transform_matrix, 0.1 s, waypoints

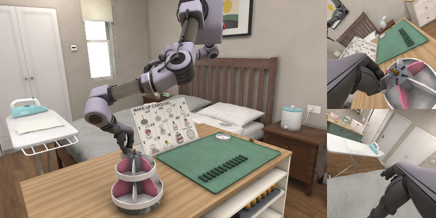R 439 -412 404, 19 1 -98, 98 -7 19, 96, tips 15 -12 123, 26 105 124, 5 106 125, -16 106 122, -40 102 103. L 269 501 212, 2 -7 -100, 34 94 -6, 0, tips 15 -41 124, 21 -55 125, 5 -54 125, -12 -43 56, -28 -40 51. Base. Camera -96 1255 603, 25 -93 -26, -97 -25 -4
right matrix: 0.068 0.980 0.189 0.439 0.997 -0.072 0.015 -0.412 0.028 0.188 -0.982 0.404; gripper: 0.096; thumb: 0.015 -0.012 0.123; index: 0.026 0.105 0.124; middle: 0.005 0.106 0.125; ring: -0.016 0.106 0.122; little: -0.040 0.102 0.103
left matrix: -0.940 0.341 0.022 0.269 0.339 0.938 -0.066 0.501 -0.043 -0.055 -0.998 0.212; gripper: 0.000; thumb: 0.015 -0.041 0.124; index: 0.021 -0.055 0.125; middle: 0.005 -0.054 0.125; ring: -0.012 -0.043 0.056; little: -0.028 -0.040 0.051
base: 0.000 0.000 0.000

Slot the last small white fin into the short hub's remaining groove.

right matrix: 0.066 0.980 0.187 0.439 0.997 -0.070 0.015 -0.412 0.028 0.186 -0.982 0.404
left matrix: -0.942 0.332 0.040 0.268 0.329 0.942 -0.067 0.502 -0.059 -0.050 -0.997 0.190; thumb: 0.016 -0.057 0.118; index: 0.021 -0.047 0.123; middle: 0.005 -0.046 0.121
